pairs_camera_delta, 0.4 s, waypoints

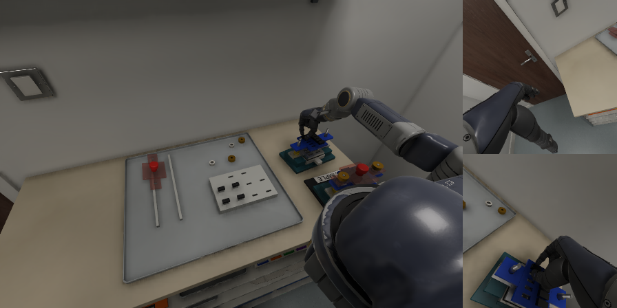R 277 -74 796, 0 70 72, -40 -66 64, 4, tips 16 33 124, 16 59 125, 7 45 63, -10 43 56, -22 42 51. L -562 229 138, 0 72 69, 56 57 -59, 96, tips 15 12 123, 21 -106 124, 4 -106 125, -13 -107 122, -28 -104 102. Base. Head -34 44. Camera 607, 0 -72 -70

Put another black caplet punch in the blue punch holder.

R: position x=-28 y=-20 z=-47 rotation rx=+0.0 ry=+0.4 rz=+0.4 grip=+6 thumb thumb_x=+0 thumb_y=-4 thumb_z=+0 index index_x=-1 index_y=+5 index_z=+0 middle middle_x=+0 middle_y=-1 middle_z=+8 ring ring_x=+0 ring_y=-2 ring_z=+8 little little_x=+1 little_y=-2 little_z=+6 | L: position x=+0 y=+0 z=+0 rotation rx=+0.1 ry=+0.0 rz=+0.0 | base forward=+0 left=+0 turn_left=+0.0
